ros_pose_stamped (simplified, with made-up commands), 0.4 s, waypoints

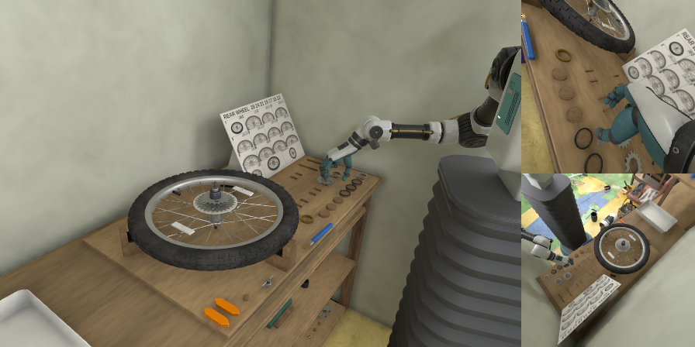R 402 -412 865, 1 0 -100, 94 33 1, 51, tips 15 14 124, 24 80 126, 7 80 125, -10 40 66, -21 39 60. Base. Camera 359 828 1477, 23 -86 -45, -96 -27 4
pose: {position: {x: 0.4020, y: -0.4123, z: 0.8649}, orientation: {x: 0.579, y: 0.815, z: 0.005, w: 0.005}}
gripper: {position: 0.0511}
thumb: {thumb_x: 0.0152, thumb_y: 0.0137, thumb_z: 0.1244}
index: {index_x: 0.0237, index_y: 0.0798, index_z: 0.1257}
middle: {middle_x: 0.0067, middle_y: 0.0797, middle_z: 0.1254}
ring: {ring_x: -0.0100, ring_y: 0.0404, ring_z: 0.0660}
little: {little_x: -0.0214, little_y: 0.0392, little_z: 0.0602}
base: {forward: 0.0000, left: 0.0000, turn_left: 0.000}

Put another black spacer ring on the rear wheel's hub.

pose: {position: {x: 0.3580, y: -0.4237, z: 0.8419}, orientation: {x: 0.573, y: 0.819, z: 0.006, w: 0.004}}
gripper: {position: 0.0513}
thumb: {thumb_x: 0.0154, thumb_y: 0.0131, thumb_z: 0.1245}
middle: {middle_x: 0.0066, middle_y: 0.0799, middle_z: 0.1254}
ring: {ring_x: -0.0100, ring_y: 0.0408, ring_z: 0.0658}
little: {little_x: -0.0213, little_y: 0.0391, little_z: 0.0592}
